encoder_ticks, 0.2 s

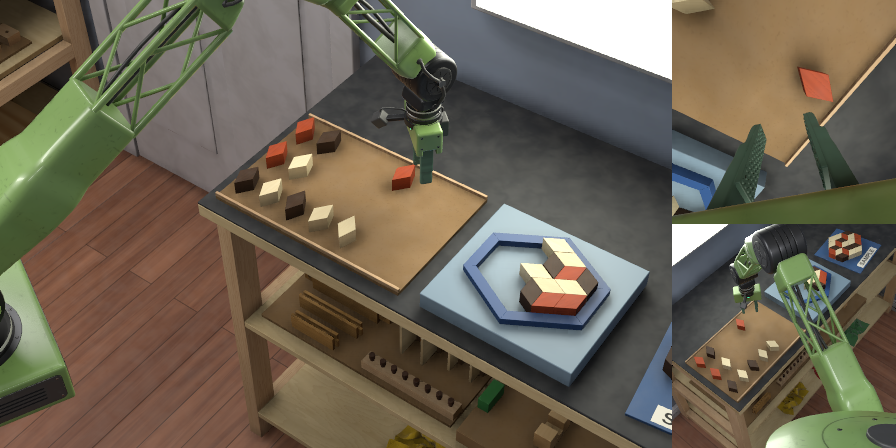R joints -4 51 94 -1 35 22, 926 63 79, 0 -1 -100, 30 95 0, 45. Torso joints 708. Base. Camera 121 -1264 1485, 30 64 -70, 89 -46 -4
2000,2626,3115,2042,2450,2302,45,708,0,0,2048

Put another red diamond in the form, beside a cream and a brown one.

1973,2637,3124,2052,2430,2295,45,708,0,0,2048
